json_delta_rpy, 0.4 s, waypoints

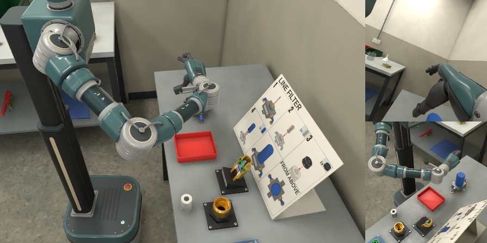R 430 66 215, -37 64 -67, -3 72 70, 96, tips 15 -12 123, 24 105 124, 6 106 125, -10 40 66, -21 39 60. Base. Camera 425 -958 968, 1 71 -70, 100 0 1

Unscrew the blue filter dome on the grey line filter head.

{"arm": {"position": {"x": 66.4, "y": 26.7, "z": 36.5}, "rotation": {"roll": -35.0, "pitch": -19.7, "yaw": 20.1}, "thumb": {"thumb_x": -0.1, "thumb_y": 0.3, "thumb_z": 0.1}, "index": {"index_x": -0.7, "index_y": 0.2, "index_z": -0.1}, "middle": {"middle_x": -0.2, "middle_y": 0.0, "middle_z": 0.0}, "ring": {"ring_x": 0.0, "ring_y": 0.0, "ring_z": -0.3}, "little": {"little_x": -0.5, "little_y": 0.0, "little_z": 0.0}}, "base": {"forward": -0.2, "left": -0.1, "turn_left": 0.0}}
